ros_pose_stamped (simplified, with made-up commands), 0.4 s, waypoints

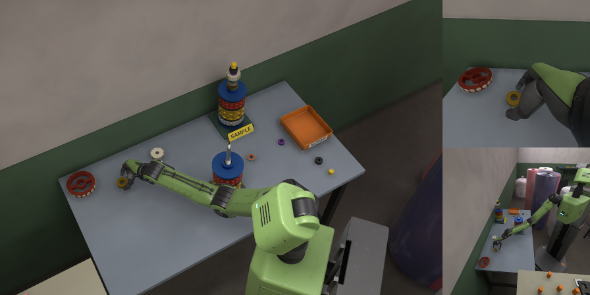R 709 -314 54, 42 31 -85, 59 -81 -1, 36, tips 15 11 124, 15 81 125, 6 44 75, -10 41 66. Base. Camera 78 466 1590, 17 -56 -81, -95 -32 2
pose: {position: {x: 0.7086, y: -0.3139, z: 0.0536}, orientation: {x: -0.916, y: -0.296, z: -0.257, w: 0.088}}
gripper: {position: 0.0362}
thumb: {thumb_x: 0.0150, thumb_y: 0.0114, thumb_z: 0.1245}
index: {index_x: 0.0148, index_y: 0.0815, index_z: 0.1254}
middle: {middle_x: 0.0061, middle_y: 0.0437, middle_z: 0.0746}
ring: {ring_x: -0.0098, ring_y: 0.0408, ring_z: 0.0657}
base: {forward: 0.0000, left: 0.0000, turn_left: 0.000}

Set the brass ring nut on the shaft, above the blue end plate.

pose: {position: {x: 0.7246, y: -0.3272, z: 0.0256}, orientation: {x: -0.915, y: -0.297, z: -0.260, w: 0.083}}
thumb: {thumb_x: 0.0150, thumb_y: 0.0113, thumb_z: 0.1244}
index: {index_x: 0.0148, index_y: 0.0816, index_z: 0.1254}
middle: {middle_x: 0.0063, middle_y: 0.0437, middle_z: 0.0750}
